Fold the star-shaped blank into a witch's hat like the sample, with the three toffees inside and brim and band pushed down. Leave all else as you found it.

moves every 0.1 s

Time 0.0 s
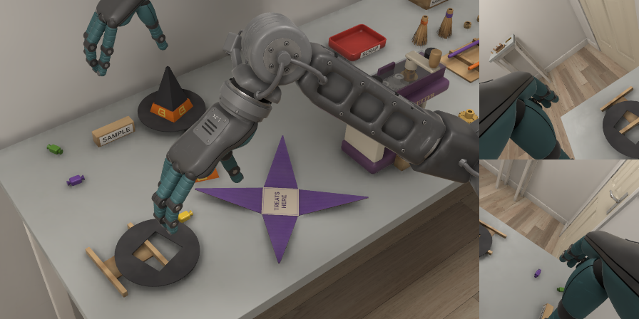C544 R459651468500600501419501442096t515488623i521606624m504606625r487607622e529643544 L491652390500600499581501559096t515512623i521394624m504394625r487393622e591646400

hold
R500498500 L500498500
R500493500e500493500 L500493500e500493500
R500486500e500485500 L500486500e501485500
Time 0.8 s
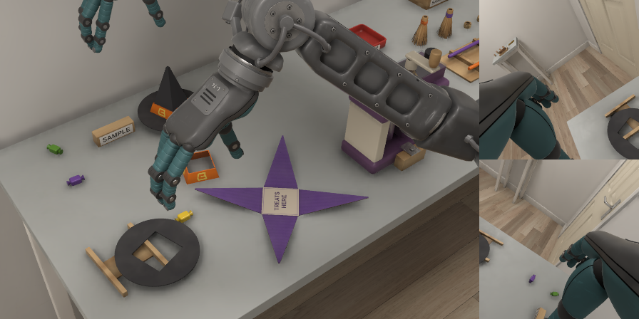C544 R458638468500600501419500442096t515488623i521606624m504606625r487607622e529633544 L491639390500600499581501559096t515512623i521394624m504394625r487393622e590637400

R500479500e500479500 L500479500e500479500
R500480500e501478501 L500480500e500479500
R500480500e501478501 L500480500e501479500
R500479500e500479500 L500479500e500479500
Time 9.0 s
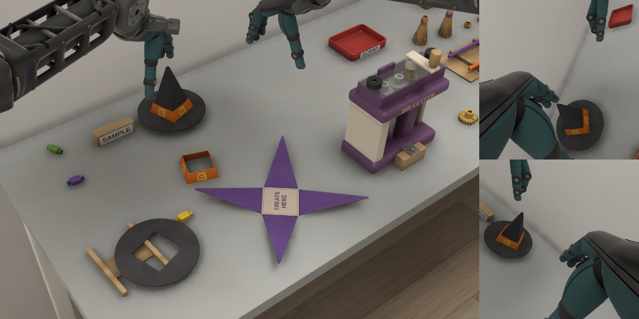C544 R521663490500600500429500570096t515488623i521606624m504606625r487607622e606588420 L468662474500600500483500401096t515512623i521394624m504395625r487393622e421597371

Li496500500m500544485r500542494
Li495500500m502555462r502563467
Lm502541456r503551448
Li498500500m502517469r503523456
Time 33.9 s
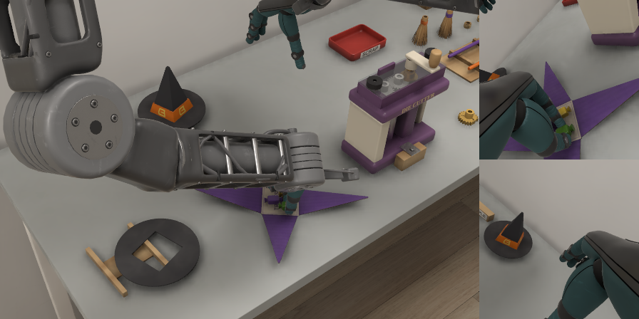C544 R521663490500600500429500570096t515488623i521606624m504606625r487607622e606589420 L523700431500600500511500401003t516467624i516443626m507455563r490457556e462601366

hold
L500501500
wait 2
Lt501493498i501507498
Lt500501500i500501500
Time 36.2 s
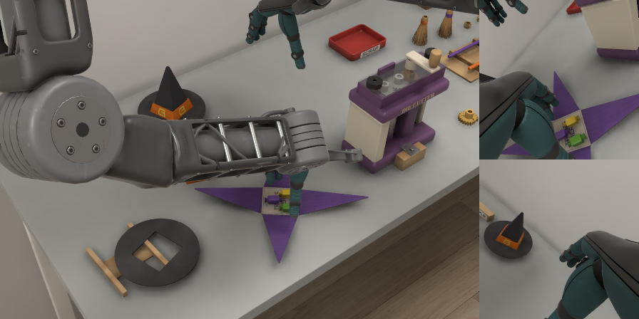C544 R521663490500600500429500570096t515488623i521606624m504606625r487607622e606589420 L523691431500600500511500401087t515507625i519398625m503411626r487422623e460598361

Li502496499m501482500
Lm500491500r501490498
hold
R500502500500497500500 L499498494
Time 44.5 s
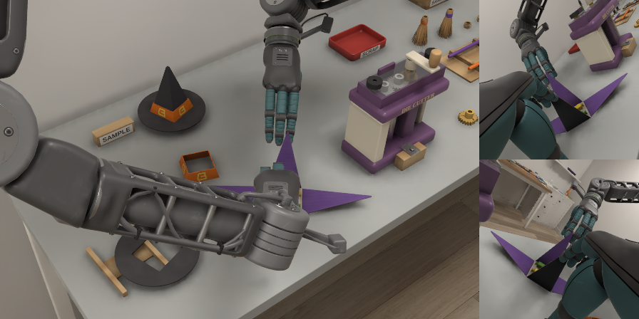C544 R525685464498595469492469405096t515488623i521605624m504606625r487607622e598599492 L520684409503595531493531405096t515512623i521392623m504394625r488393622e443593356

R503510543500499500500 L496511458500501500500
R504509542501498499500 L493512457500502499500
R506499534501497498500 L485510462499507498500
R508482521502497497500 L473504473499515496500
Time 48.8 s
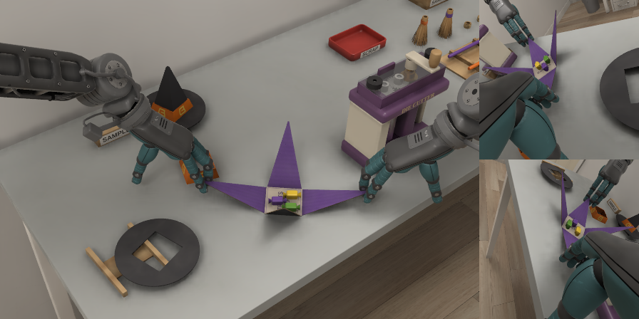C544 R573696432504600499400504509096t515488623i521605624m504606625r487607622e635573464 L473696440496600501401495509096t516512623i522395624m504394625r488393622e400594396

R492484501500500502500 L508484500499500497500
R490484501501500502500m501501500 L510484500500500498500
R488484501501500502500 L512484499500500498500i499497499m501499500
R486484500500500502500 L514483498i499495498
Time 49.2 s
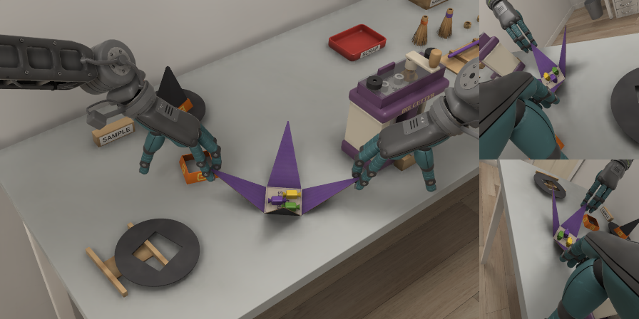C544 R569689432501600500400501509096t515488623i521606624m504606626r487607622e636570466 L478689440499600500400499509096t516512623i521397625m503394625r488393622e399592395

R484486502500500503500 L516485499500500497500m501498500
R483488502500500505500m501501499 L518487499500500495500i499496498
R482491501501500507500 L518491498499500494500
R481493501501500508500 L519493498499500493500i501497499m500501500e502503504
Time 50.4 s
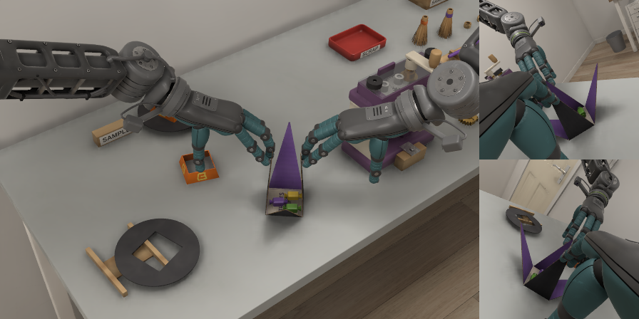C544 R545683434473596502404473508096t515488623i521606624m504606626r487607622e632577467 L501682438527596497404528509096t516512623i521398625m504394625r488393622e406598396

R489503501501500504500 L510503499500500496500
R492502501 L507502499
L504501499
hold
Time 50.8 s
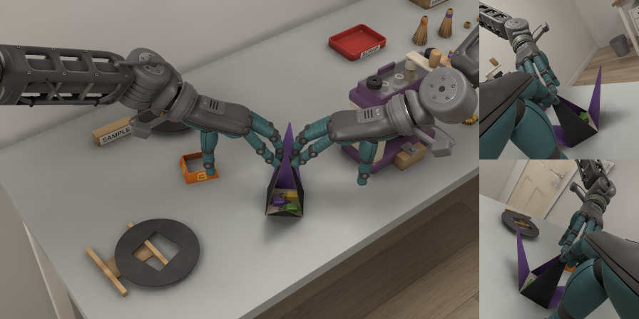C544 R542684435469595503405469508096t515488623i521606624m504606626r487607622e630580466 L505683438531595497405531509096t516512623i521398625m504394625r488393622e408599396

R500500500 L500500500
hold
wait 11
R504500500 L497500500
R510500499 L492500501
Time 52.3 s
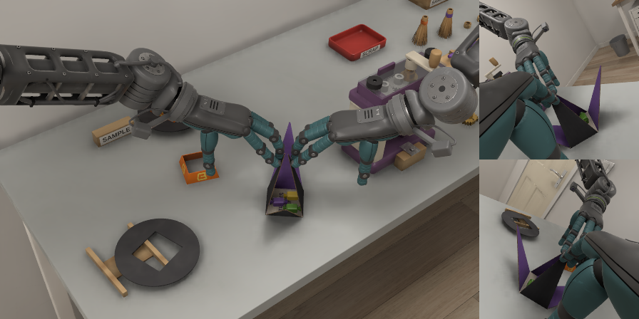C544 R542684435469595503405469508096t515488623i521606624m504606626r487607622e630579467 L504683438531595497405531509096t516512623i521398625m504394625r488393622e408599396

R519500499 L483500502
R529501498 L473501503
R537505497 L465504503
R541509496e502495509 L460507503
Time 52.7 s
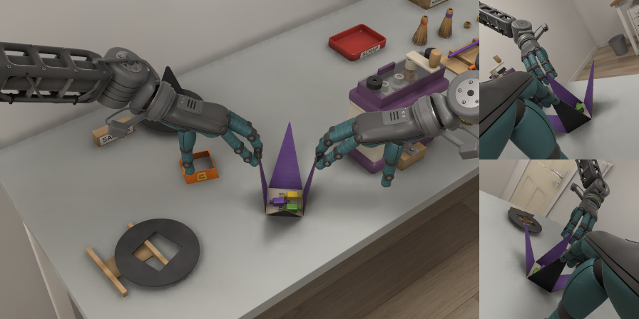C544 R554685434469595503405469508096t515488623i521606624m504606626r487607622e632576469 L494684439531595497405531509096t516512623i521398625m504394625r488393622e403596395

R542512496499501500500 L458511504
R541514496498503500500 L459514504
R535512494494507499500 L467514503
R525507492490512499500 L476510502
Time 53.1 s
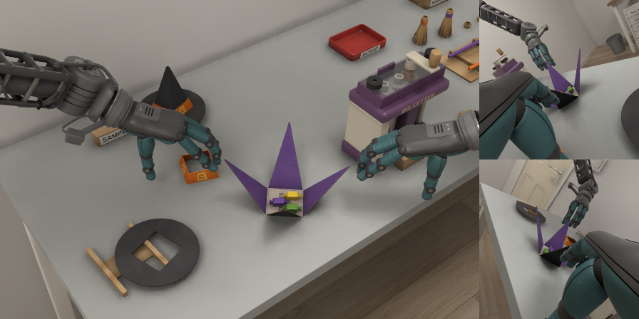C544 R571690432469595501406470514096t515488623i521606624m504606626r487607622e632576470 L477689440531595497405531509096t516512623i521398625m504394625r488393622e399593394

R515502492487517500500 L487506501
R507499491485520501500
R500498491484522503500
R494498493483523505500
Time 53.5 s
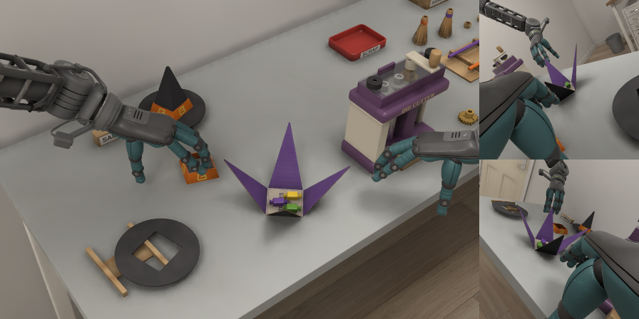C544 R574690428466593490415474546096t515488623i521606624m504606626r487607622e632577466 L474691440531595497405531509096t516512623i521398625m504394625r488393622e399592394

R490499493483523507500
R487501494484522508500
R484502495485522509500
R481503497486523511500
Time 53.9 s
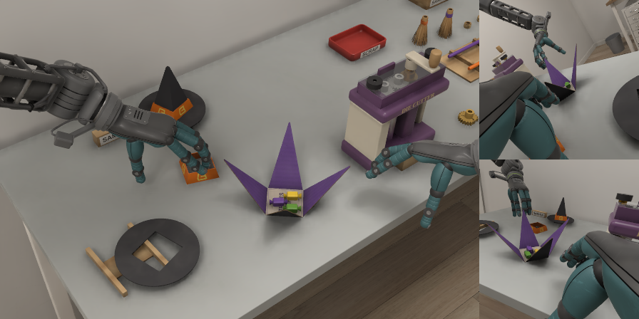C544 R569690425450585482439480577096t515488623i521606624m504606626r487607622e629582460 L474691440531595497405531509096t516512623i521398625m504394625r488393622e399592394

R478504499486523513500
R476505501487523514500
R474506506488523515500e476522483
R473508509489522517500
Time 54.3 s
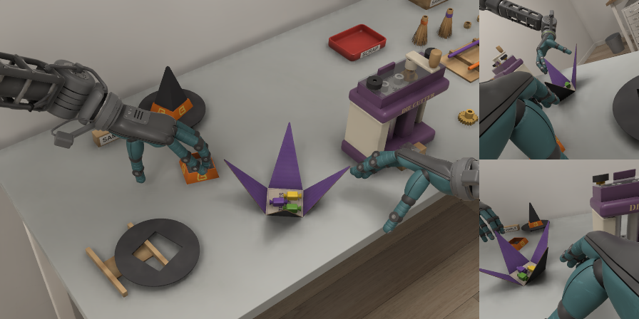C544 R558691425428569488473487595096t515488623i521606624m504606626r487607622e621590452 L474691440531595497405531509096t516512623i521398625m504394625r488393622e399592394

R473510515490521518500
R474511518490520518500
R479510519492516515500
R485508516495511511500
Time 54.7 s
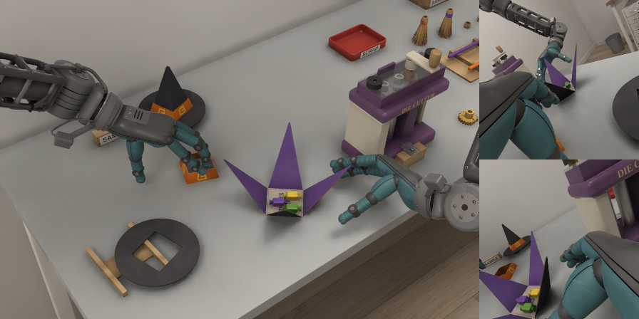C544 R546695433412547504503498600096t515488623i521606624m504606626r487607622e607599445 L474691440531595497405531509096t516512623i521398625m504394625r488393622e399592394

R493504509498506506500
hold
R500500500500501500500
hold
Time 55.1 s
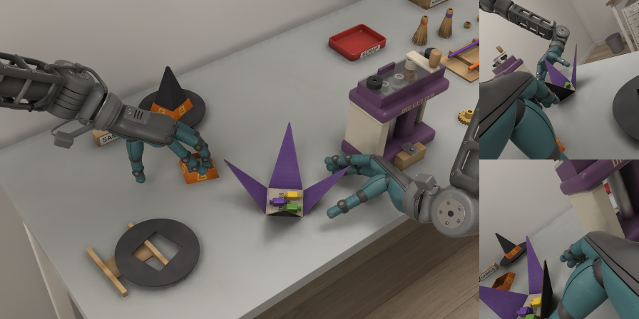C544 R545695436410542508509500600096t515488623i521606624m504606626r487607622e604601444 L474691440531595497405531509096t516512623i521398625m504394625r488393622e399592394

R500500500
Rt500499500i501501500
Rt500494498i501507497m500504498r500502499
Rt499486493i500515491m500512493r500508496
Rt500481488i500521486m500516490r500516490
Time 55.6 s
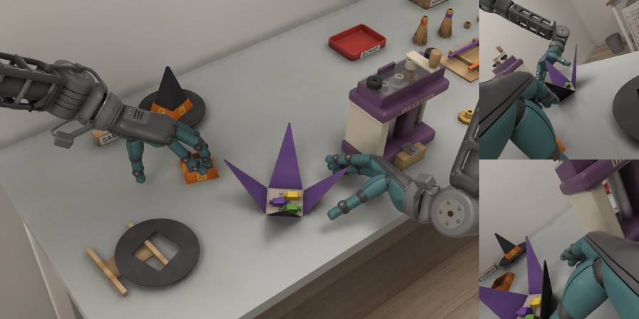C544 R545695436410542508509500600096t515482621i521611622m504611623r487609620e604601444 L474691440531595497405531509096t516512623i521397625m504394625r488393622e399592394

Rt501482487m500516488r500518488
Rt502489490i500511489r500512491
Rt499495495m500509493r500507493
Rt500498498r500505495
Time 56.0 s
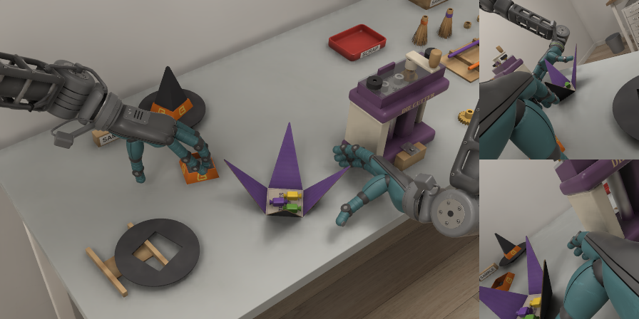C544 R545695436410542508509500600096t516464608i521629608m504627611r487627608e604601444 L474691440531595497405531509096t516512623i521397625m504394625r488393622e399592394

Rt498499499
Rt500500499
Rt500500499
hold
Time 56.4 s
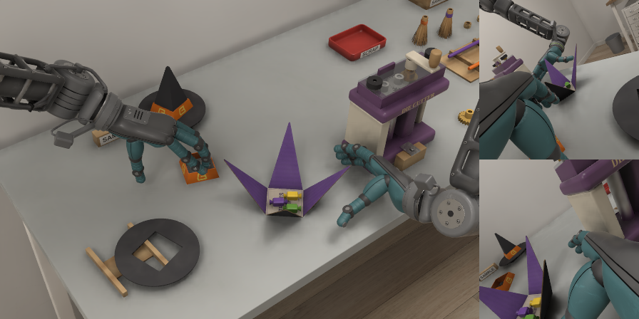C544 R545695436410542508509500600096t515464607i521630607m503631609r487630605e604601444 L474691440531595497405531509096t516512623i521397625m504394625r488393622e399592394

hold
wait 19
R497501500 L503499499
R493501499 L506498498
R489501498 L510497497
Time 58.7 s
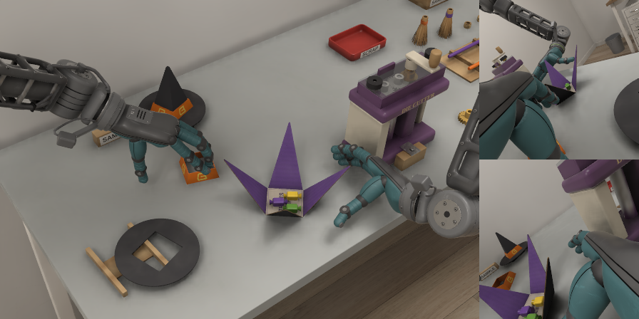C544 R543696436410542508509500600096t515464606i521630607m503631609r487630605e603601444 L476690440531595497405531509096t516512623i521397625m504394625r488393622e399592394

R486502498 L512497497
R484502498500499500500 L514497497
R484502498 L513496497
R485501499 L512496498
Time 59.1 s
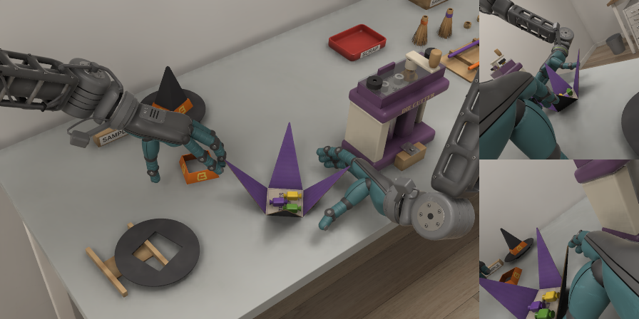C544 R536697435410542507508500600096t515464606i521630607m503631609r487630605e600602443 L481688439531595497405531509096t516512623i521397625m504394625r488393622e400593394

R485501500 L510497499
R486500501 L510497499
R487500501 L510496499
R487500501 L510495499i500498499
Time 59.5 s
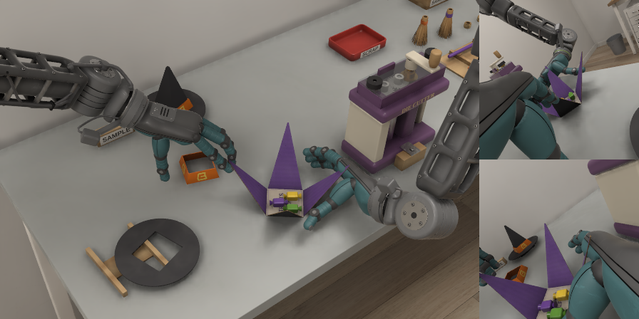C544 R530697435410542507508500600096t515464606i521630607m503631609r487630605e598603442 L485687438531595497405531509096t516512623i521396625m504394625r488393622e401594394

R488500501 L511495499
R490500501 L512496499
R492500501 L512500499500500501500
R494500501 L512508499500500503500
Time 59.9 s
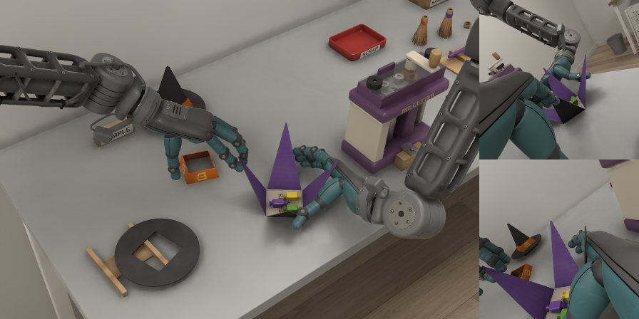C544 R526697436410542507508500600096t515464606i521630607m503631609r487630605e597604442 L490686438530595497405530509096t516512623i521399626m504394625r488393622e402595394

R497500500 L512516499500500505500
R499500500 L513519499501500506500
L512519499501500507500
R499500500 L510516499501500506500
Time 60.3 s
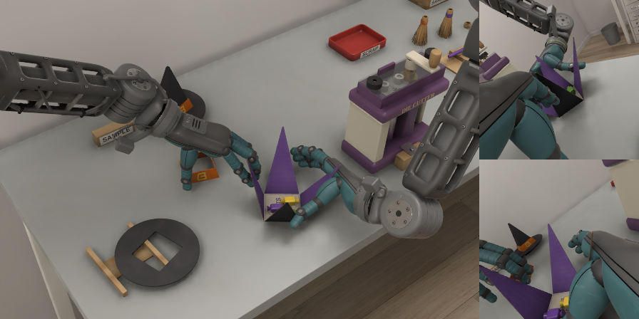C544 R525697436410542507508500600096t515464606i521630607m503631609r487630605e596604442 L495694437521598498403521509096t516512623i521399626m504394625r488393622e407599397

L508511499501500505500
L504505499500500503500
L501502499
hold
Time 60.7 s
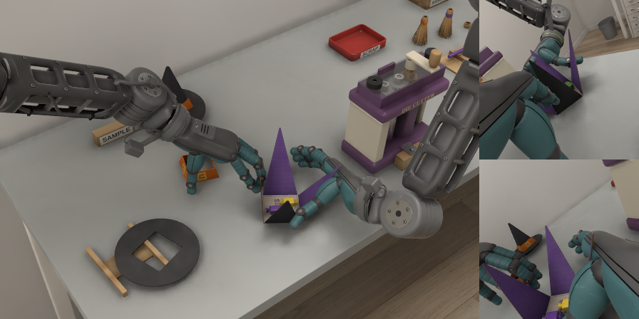C544 R525697436410542507508500600096t515464606i521630607m503631609r487630605e596604442 L497697437518598498402518509096t516512623i521399626m504394625r488393622e410601398

hold
hold
Rt500507507i500488509m501488509r500489509 L501501500
R499500500t500512510i500487510m501487510r500488510
R498500500t500508508i500487510m500487510r500488509 L501502499
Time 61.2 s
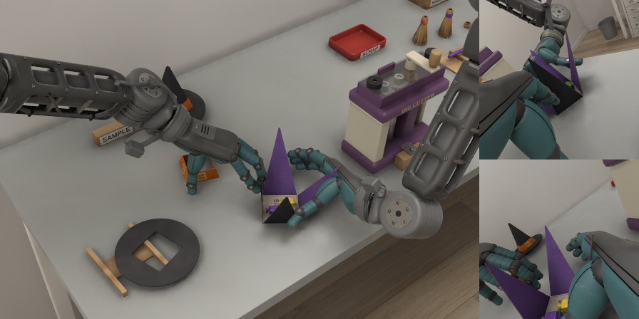C544 R525697435410542507508500600096t515469611i521621614m504622616r487622612e596604442 L497697437518598498402518509096t516512623i521399626m504394625r488393622e410601398

R497499500t500496496i500489508m500487508r500488508 L501502499
R497499501t500492493i500488508m500487507r500488507 L502502500
Rt500493493i500487506m500487504r500488505 L503502500
R498500500i500486504m500488502r500488503
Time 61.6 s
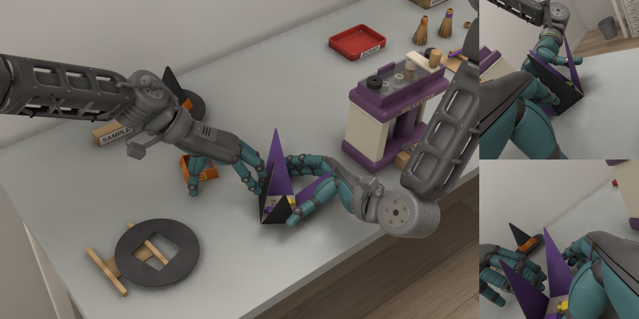C544 R524697436410542507508500600096t515465608i521607624m504606625r487608621e596604442 L498698437518598498402518509096t516512623i521399626m504394625r488393622e411601398

R498500500i500490502m500488501r500490501
R497500500i500493500m500494500r500494500 L500501500
Ri500495500m500495500r500496500 Li500495498m500499500
R497500500t500502501i500500501m500501500r500494500
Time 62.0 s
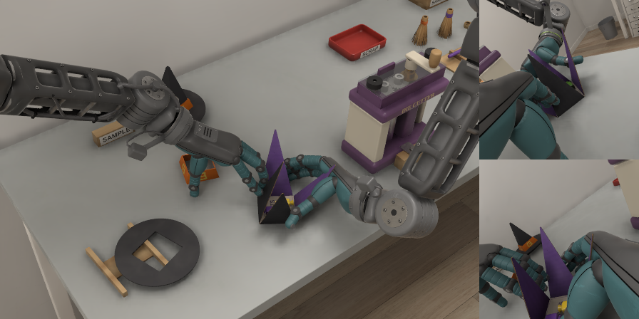C544 R524697436410542507508500600096t515463606i521595625m504595625r487598622e596604442 L498698437518598498402518509096t516512623i521399626m504394625r488393622e411601398

R497500500t500505504i500499501m499500500
R497500500t500508505i500496501m500499500 Lm501500500
R498499500t500506504i500494501
R497499501i500494501m500498500r500499500
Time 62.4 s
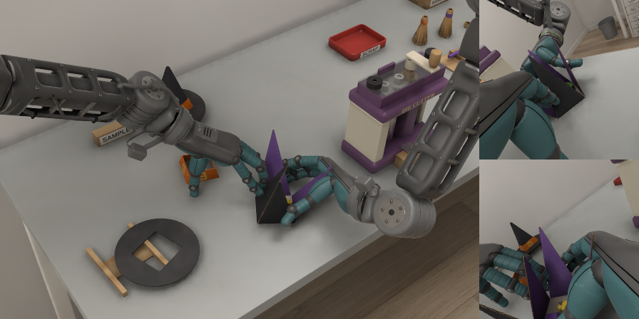C544 R523696436410542507508500600096t515470610i521594626m504594625r488593622e595605442 L498698437518598498402518509096t516512623i520398626m504394625r488393622e411601398

R497500500t500501501e499502504 Lr499500500
R497500500e498502504
R496499500i500496500m500499500 Lr498499500
R496499499 L501501500r498499500
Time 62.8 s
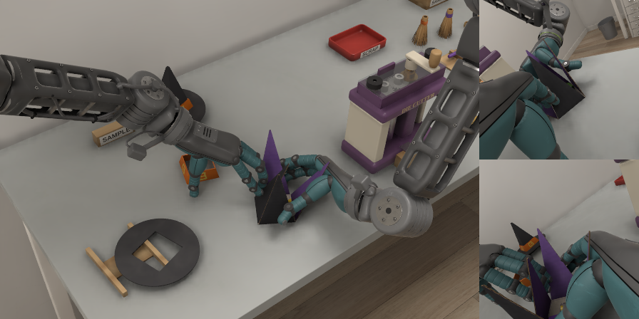C544 R522696436410542508508500600096t515470611i521592627m504593625r488592622e595605443 L498698437518598498402518509096t516512623i520398625m504394625r489394622e411601398

R496500499r500499500
R497500500 Lr497499500
R497500500m500499500 Lm501499500
hold
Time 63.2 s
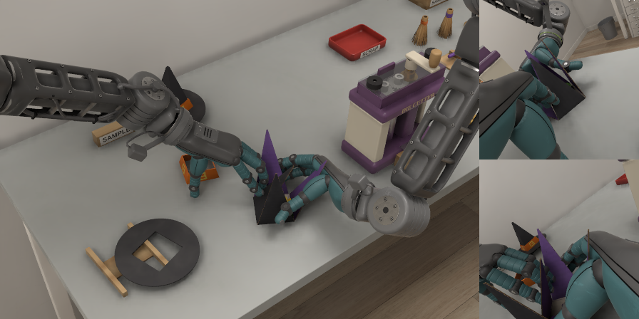C544 R521696436410542508508500600096t515470611i520592626m504593625r488591622e595605443 L498698437518598498402518509096t516512623i520398625m504394625r488393622e411601398

Rt499499499i501496500
hold
Rr500499500 Lr497499500
Rt500500501m500499500
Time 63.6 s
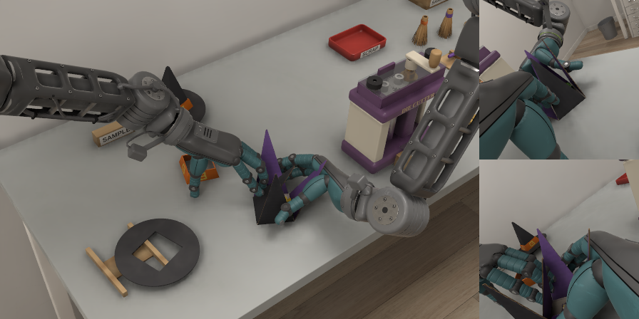C544 R520696436410542508508500600096t514469610i521591626m504592625r488591622e595605443 L498698437518598498402518509096t516512623i520398625m504394625r488393622e411601398

Rt500501501
Rr500499500
Lm501498500
Ri500496501 Lr496500500
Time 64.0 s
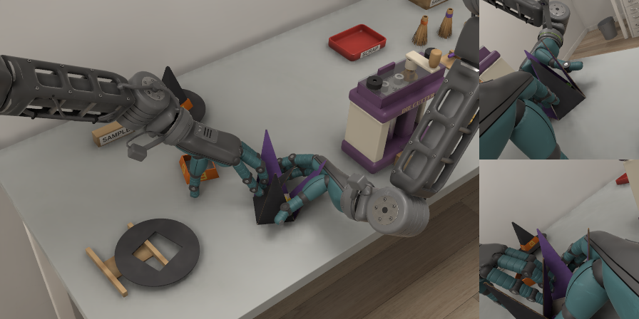C544 R520696436410542508508500600096t514470611i521591626m504591625r488590622e595605443 L498698437518598498402518509096t516512623i520398625m504394626r488393622e411601398

hold
hold
Lr497499499
Rt501500500
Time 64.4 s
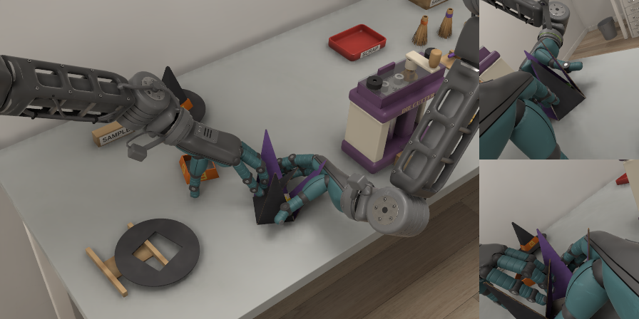C544 R520696436410542508508500600096t514470611i521591626m504591625r488590622e595605443 L498698437518598498402518509096t516512623i520398625m504393626r487394622e411601398

R497499499500498500500 Lm501500499
R495500499500497500500 Lr497499500
R494500499500496500500
R492500498500494500500 L500501501
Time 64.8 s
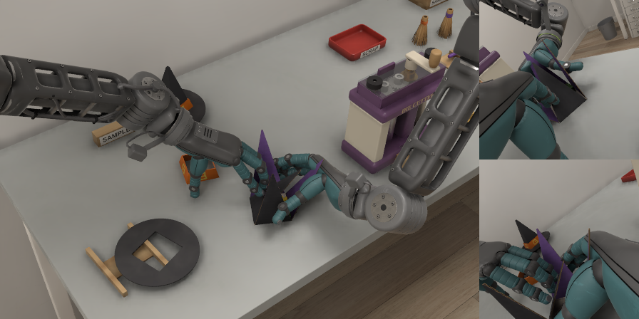C544 R519696436410542504504500600096t515470611i521591626m504591625r488590622e595605444 L498698437518598498402518509096t516512623i520398625m504394625r487393621e411601398

R492500498500492500500t500505503i500497500
R492500498500490500500 L501501502m500499500
R493500497500489500500
R493499497500489500500 L501500501
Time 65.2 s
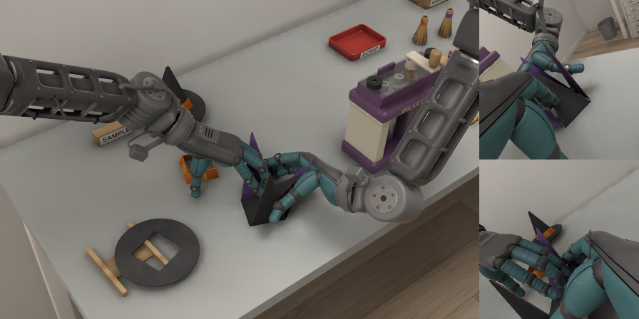C544 R516696435410542492491500600096t515475614i520592626m504591625r488590622e596606448 L498698437518598498402518509096t516512623i521398625m504393625r487393621e411602398

R494500497500489500500t500501501 L500499501r498500501
R495500497500489500500 L500498501
R496500497500491500500 L500498502i501494498m500500501
R497500497500493500500 L501499502i501493498
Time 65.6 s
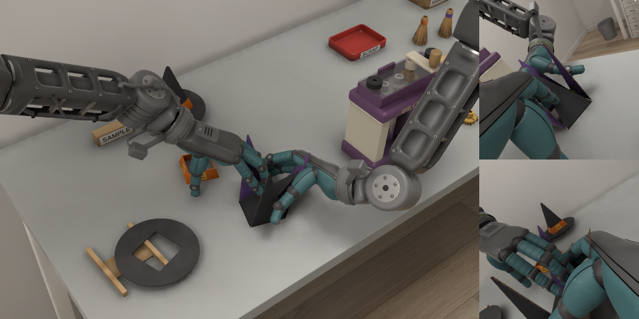C544 R514696434412542480477500597096t515476615i520591626m504591625r488590622e598606454 L498697437518598498402518510096t516512623i521397625m504394625r488393622e411601398

Li501493497
Lr497500500
Li500496498
Li500497499
Li500498500m500499499r497501499
R501499499500502500500
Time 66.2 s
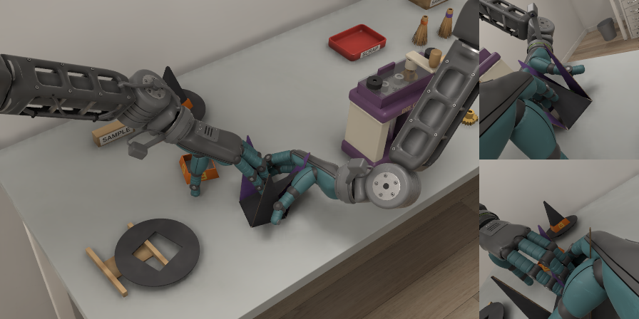C544 R514696434412542478475500597096t515475615i520591626m504591625r488590622e598606455 L498697437518598498402518510096t515512623i522393623m504394626r488393622e411601398

R504500499500506500500 L500501502i499499499
R509500499500510499500 Li499500500
R512500499500513499500 L498502501i499501500m501500500
R513500500500515500500 L498502502m501501500r498502501
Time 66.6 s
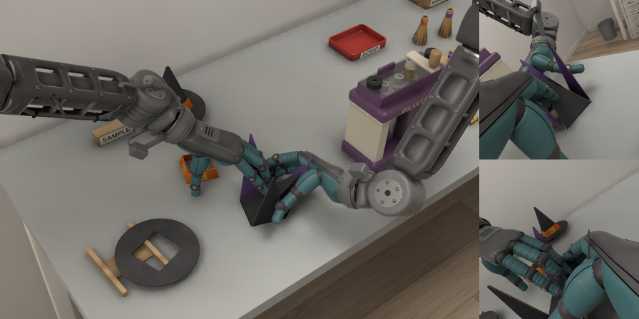C544 R517696435410542489488500599096t515475615i521591626m504591625r488590622e598605450 L498697437518598498402518510096t515512623i521392623m504393625r487391620e411601398

R513501501500516500500 Li500502501
R511500501500513500500 L498501501i500502501r498503502
R508500500500510500500i500500501m500503500r500505500 L498501500r499503501
R504500501i500501500m500502500r500508500 Lr502500500
